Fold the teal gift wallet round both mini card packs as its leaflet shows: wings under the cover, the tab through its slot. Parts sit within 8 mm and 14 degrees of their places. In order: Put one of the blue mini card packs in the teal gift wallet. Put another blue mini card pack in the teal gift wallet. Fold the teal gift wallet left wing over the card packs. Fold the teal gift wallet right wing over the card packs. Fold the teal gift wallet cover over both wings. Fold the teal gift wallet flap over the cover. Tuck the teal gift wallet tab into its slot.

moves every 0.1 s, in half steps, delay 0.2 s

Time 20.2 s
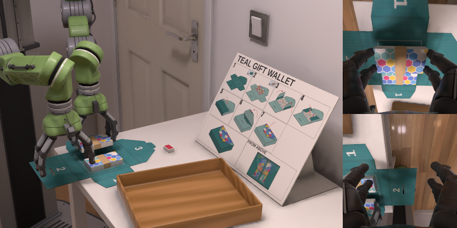C524 R435665550500600500413500450115t518434647i518565647m482565647r482434647e382611607 L446672597500600500587500550093t518556647i518447647m482447647r482556647e429626671

L499518502500498500500
L497538503
L497540503
L499526502
L499512504
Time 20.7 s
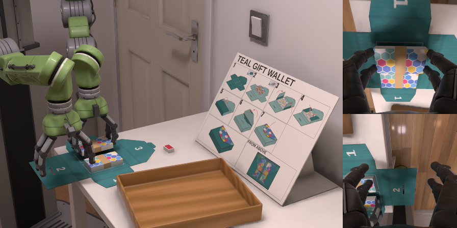C524 R435665551500600500413500450115t518434647i518565647m482565647r482434647e382611607 L446676598500600500586500551093t518556647i518447647m482447647r482556647e429628671

hold
hold
hold
Lt500495501i500508501m500508501r500489501
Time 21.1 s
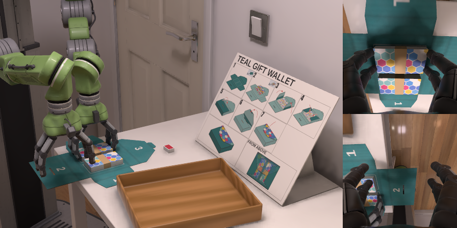C524 R435665550500600500413500450115t518434647i518565647m482565647r482434647e382611607 L446679598500600500586500550093t518556647i518447647m482447647r482556647e428629672

Lt500501500i500500501m500500501r500500501
Li500499500m500499500r500501500
Lt500502500i500499500m500499500r500502500
Lt500502500i500498500m500498500r500502500
Lt500503500i500498500m500498500r500502500
Lt500505500i500494500m500494500r500505500
Lt500504500r500503500
Lt500502500
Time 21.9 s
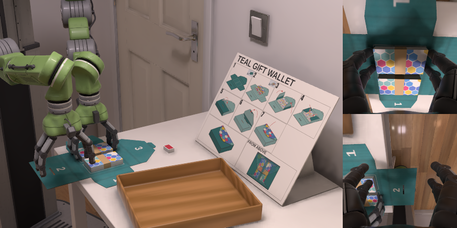C524 R435665550500600500413500450115t518434647i518565647m482565647r482434647e382611607 L446679598500600500586500551100t518559647i518443647m482443647r482559647e428629672

hold
R515502510t500498500i500502500m500502500r500498500 L499486502t500503500i500495500m500495500r500504500
R542508523 L499462504t500505500i500494500m500494500r500506500
R566512535 L492452517
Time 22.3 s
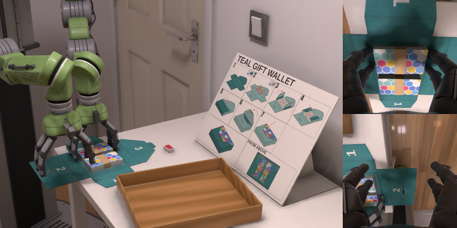C524 R435665551500600500413500451115t518434647i518565647m482566647r482434647e382611607 L446679598500600500586500551108t518562647i518439647m482439647r482562647e428629672

R579514544 L480460539
R584514547 L467480559
R587514548 L462494569
R577528542 L465518560
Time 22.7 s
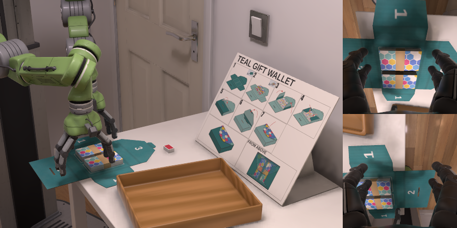C524 R449668557499600500413499450119t518432647i518567647m482568647r482432647e388611606 L443671603500600499586500551119t518567647i518433647m482433647r482568647e427628675

R559550533499498498500 L475544543502500501500
R537562521 L486554523
R515552508 L494544508
R502530501 L499526502
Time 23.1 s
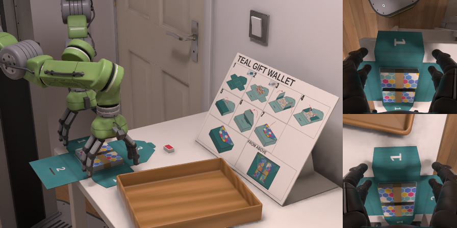C524 R463676565499600500414499450119t518432647i518567647m482567647r482432647e398612606 L437677613500600500586500551119t518568647i518433647m482433647r482568647e424632686

L499510502
R494506502t500501500
Lr500499500
hold
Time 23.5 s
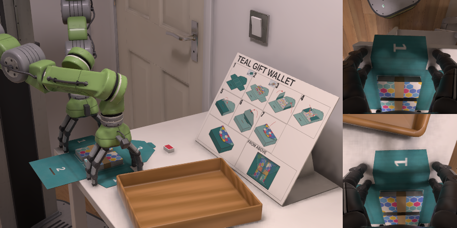C524 R465681566500600500414500450119t518432647i518567647m482568647r482432647e399615606 L436681613500600500586500551119t518568647i518433647m482433647r482568647e424634688

R496504501500502500500m500500499 L501502504500502500500i500500499m500500499
R492502500500506500500 L502500506500506500500t500500499
R487502499500510500500t500501500r500501500 L507500510500510500500
R482502501500516500500 L513500515500516500500
R476500503500522500500 L518500520500522500500
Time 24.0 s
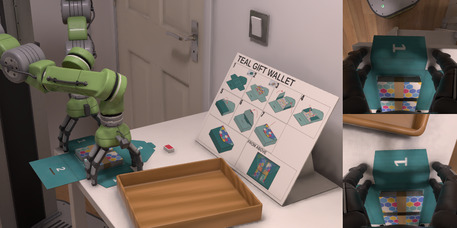C524 R465681566500600500413500451119t518432647i518568647m482568646r482432647e399615606 L437681614500600500587500549118t518567647i518433646m482433646r482567647e424634688

R470500503500528500500 L524500524500528500500t500500501m500500501
R466502504500532500500m500500501 L526500526500532500500i500500501
R466502506501534502500 L528500525500532500500
R465502508501534502500 L529500523500532500500
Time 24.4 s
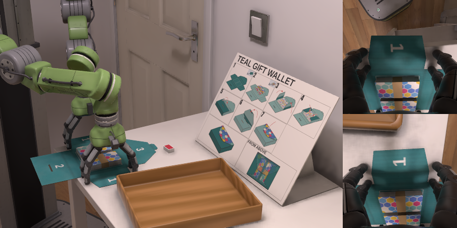C524 R460681566500600500407500464119t518433647i518567647m482568646r482433647e395617608 L440681617500600500593500536119t518568646i518432646m482432646r482567647e424634691

R465500508500534500500m500499500 L531500520500532500500m500501500
R463500511500534500500 L530500518500534500500
R465502514501534502500 L530500516500534500500
R465500516501534502500 L529502514500532500500
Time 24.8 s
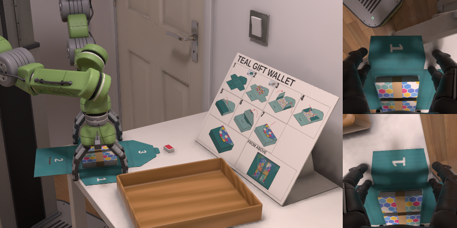C524 R454681567500600500401500487119t518433647i518567647m482568647r482433646e390619610 L446681622500600500599500513119t518567647i518432647m482432647r482567647e425634694

R465500516500534500500 L529502513500532500500t500500499
R466502518500534500500t500499500 L530500510500532500500
R466500520501532502500 L529500508500534500500
R469500523501532502500 L531500508500532500500
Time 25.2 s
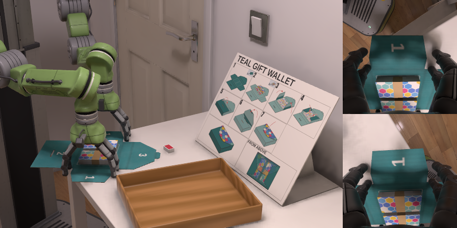C524 R447681570500600500401500511119t518433647i518567647m482567647r482433646e383622614 L453681625500600500599500489119t518567647i518432647m482433647r482567647e425633695

R474500526500532500500t500501500 L534500509500532500500
R482500530500532500500 L538500510500530500500r500501500
R489500534501530502500 L543500511500530500500t500500501
R494500537501528502500 L545500510500528500500
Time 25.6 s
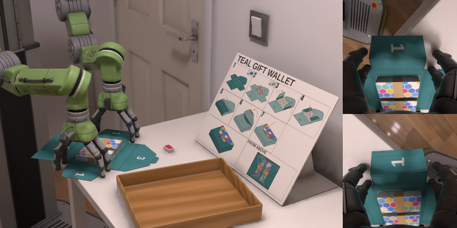C524 R441681574501600500406501534120t518432647i518567647m482567647r482432646e377624618 L459681626499600500594500466119t518567646i518432647m482433647r482567647e427632695

R497500538500528500500 L545500510500528500500
R497502540500530500500e485500515 L542502509499528498500
R497500540500530500500 L542502509501528498500r500499500
R497500540501530502500 L541500507502530499500
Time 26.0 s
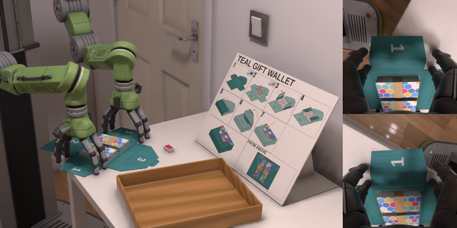C524 R439681581500600500415501553119t518433647i518567647m482568646r482433646e374626622 L468681628499600500585501447119t518567647i518432647m482433647r482568647e429630693

R498502542502528499500 L541500505500530500500
R500502544502528499500 L538500503500528500500t500500499
R501500546500528500500m500499501 L538500503500528500500
R501500546500528500500 L536500502500528500500
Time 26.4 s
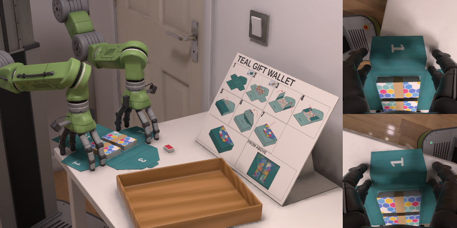C524 R439681589500600500428500569119t518433647i518568647m482568646r482432646e371626625 L477681629500600500572500431119t518567647i518432647m482433647r482567647e433629691

R503502547500530500500 L536500502500528500500
R504502543500526500500 L532500501500526500500r500501500
R504502534500520500500m500499500 L525500499500520500500
R502486522500514500500 L515484500500512500500
